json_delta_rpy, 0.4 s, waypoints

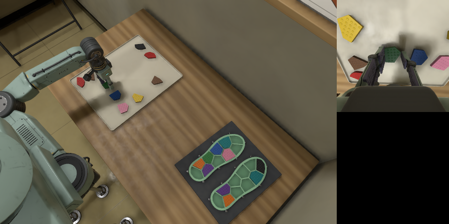R 545 339 30, 0 0 -100, 7 -100 0, 41. Base. Camera 393 -278 962, 27 30 -91, 75 -66 0

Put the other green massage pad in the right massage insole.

{"arm": {"position": {"x": 4.3, "y": -33.8, "z": 34.6}, "rotation": {"roll": 0.0, "pitch": -0.1, "yaw": -8.6}, "grip": 0.26}, "base": {"forward": -0.2, "left": 0.1, "turn_left": 0.0}}
